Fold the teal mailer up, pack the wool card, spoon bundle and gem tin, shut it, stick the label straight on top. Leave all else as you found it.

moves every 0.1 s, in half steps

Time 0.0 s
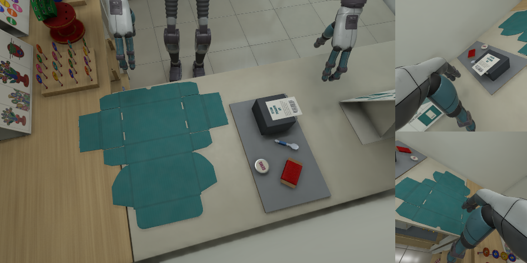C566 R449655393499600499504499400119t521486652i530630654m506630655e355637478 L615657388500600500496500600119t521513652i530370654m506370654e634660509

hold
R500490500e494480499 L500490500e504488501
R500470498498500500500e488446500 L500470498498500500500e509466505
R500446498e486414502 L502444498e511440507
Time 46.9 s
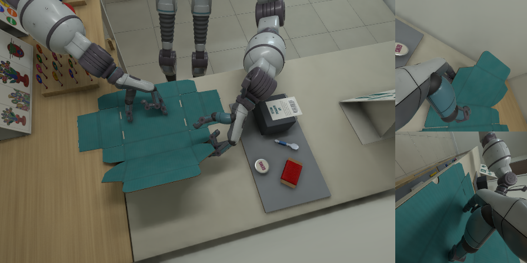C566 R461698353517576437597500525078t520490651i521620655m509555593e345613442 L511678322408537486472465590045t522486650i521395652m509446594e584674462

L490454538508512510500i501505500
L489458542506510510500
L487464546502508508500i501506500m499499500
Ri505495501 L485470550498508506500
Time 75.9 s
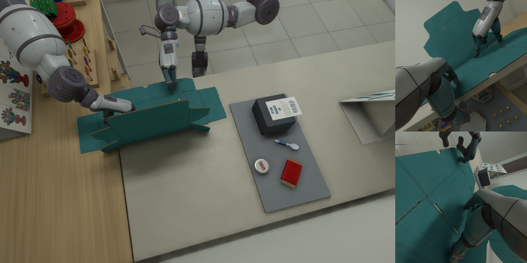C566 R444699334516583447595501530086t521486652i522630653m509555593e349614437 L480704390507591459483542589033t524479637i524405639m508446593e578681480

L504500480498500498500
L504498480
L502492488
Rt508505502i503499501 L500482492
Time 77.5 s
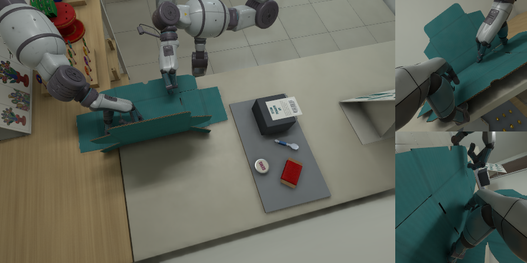C566 R444698334516583447596501529086t521486652i520630653m509555593e349614437 L481695382507594465483535592032t523478637i524405639m508446593e576680471

R502530500504504500500t509505502 L500498494504500500500
L506486480510502502500
Ri506497502 L512474464516504504500t501499500e504488464
L515468450522504504500
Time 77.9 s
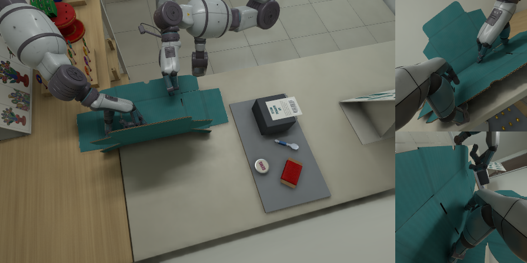C566 R444698334514583446596501527087t520485651i520629653m509555593e349614436 L483692378505596472484529594033t523479638i524405639m508446593e576679469

R500532502t511506502 L515472442526502502500
L513482440530500502500
Ri508497502 L511488442528500504500t501497499
Rt511507502 L507494458
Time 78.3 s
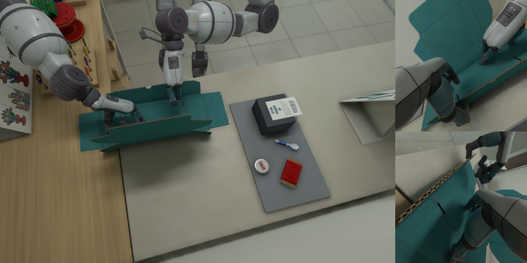C566 R445698334513583446597501526087t521485651i520630652m509555593e349613436 L486690369502599489484511598034t524480638i524405639m508446593e573677459

Ri509497502 L502496480508500502500t501496498
hold
hold
Rt510507503 L500498494
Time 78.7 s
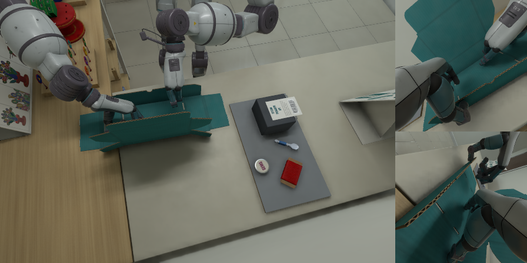C566 R445699334514583446597501526087t522485651i521630653m509555593e349614436 L486690368501600491484509598032t524479638i524405639m508446593e573676458

L500500496498500498500t499497499
Rt510508503 L496506512486504498500t499498499e520500512
L490516530474508498500e536504532
Ri507496502 L485528544470508496500e535508550
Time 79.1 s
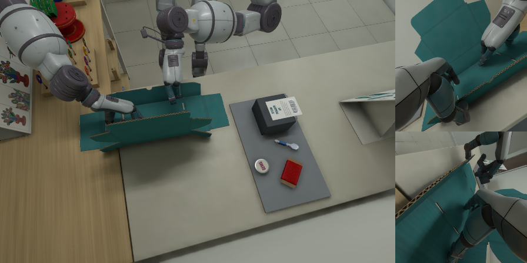C566 R444699334514583446597501526086t522486652i522630652m509555593e349614436 L484691372503598479488521597032t523478637i524405639m508446593e576677461

L479532544470504496500e521510552
L468522532478502498500
Rt509507502 L456510519t500499500
Ri507495502 L456492503500500500500t500501501
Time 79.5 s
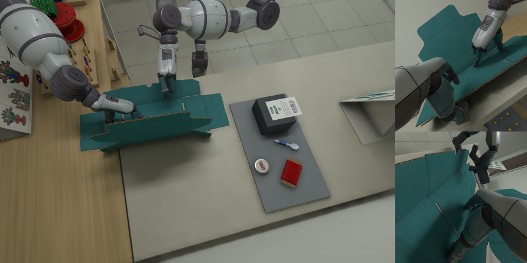C566 R445699334514583446597501526086t522486652i522630653m509555593e350614436 L478694377504594467490533594031t523477637i524405639m508446593e576679468

L464480492506500500500t500502501
L482470476514500502500
R498526504 L495466462520500502500e473492454
Rt509508503 L505470450522500502500e479486448
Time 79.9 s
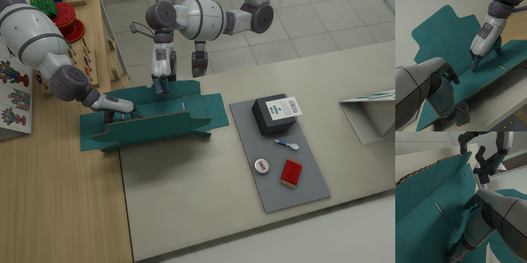C566 R445698334514583446596501526087t522486652i522630652m509555593e349614436 L475688373503597476489524597034t523480638i524405639m508446593e569679462

L507478446522500502500e479486450
Ri507493503 L509488444520500502500e481486456
Ri506491503 L509496442518500500500e485486458
Ri506490503 L509504442512500500500t501498499
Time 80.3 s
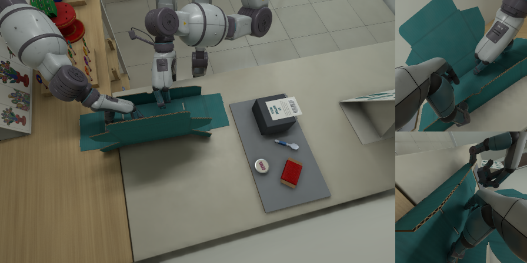C566 R445699334514583446596501526086t522486652i522630652m509555593e349614436 L477686363502599489489511599034t523480638i524405639m508446593e565676453

Ri506489504 L509510446
Ri506488504 L506510466502500500500t501497499
Ri506486504 L502506484
Rt508509503i506485504 L500504494t500497499
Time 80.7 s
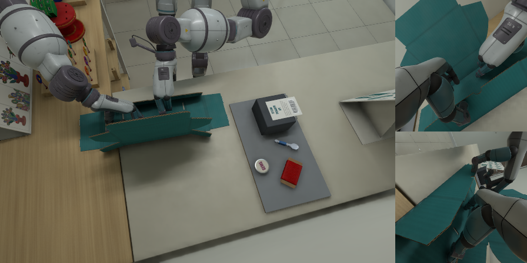C566 R445698334515583447596500527086t522485652i522629653m509555593e350614436 L478687357501600491489509599033t524480638i524405639m508446593e564675449

Ri506485504
Ri505484504 Lt499497499
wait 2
Rt508510503
hold
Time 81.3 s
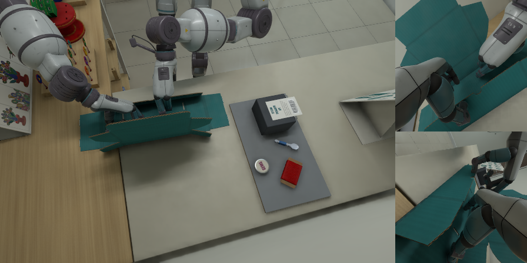C566 R445698334515583447596500527086t522485651i522627653m509555593e350614437 L478687357501600491489510599033t524479638i524405639m508446593e564675449

hold
Rt508511503 Lt499497499
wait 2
Rt508512504
hold
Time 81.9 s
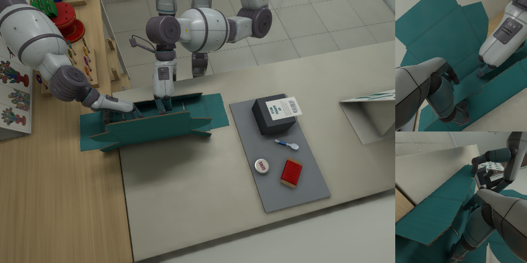C566 R445698334515583447596500527086t521485651i522627653m509555593e350614437 L478687357501600491489510599033t524479638i524405639m508446593e564675449

hold
Rt508512504
Lt499497499
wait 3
Lt499497499
hold
hold
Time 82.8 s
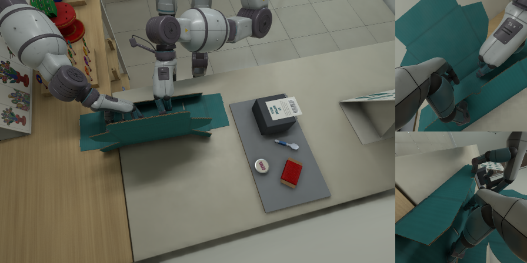C566 R445698334515583447596500527084t522486652i522627653m509555593e349614437 L478687357501600490489510599033t523479638i524405639m508446593e564675449

hold
hold
Lt499497500
hold
hold
Rt508511503
hold
Ri504485504
hold
hold
Lt499498499
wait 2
Lt499498500
Rt508512504
Ri505486504
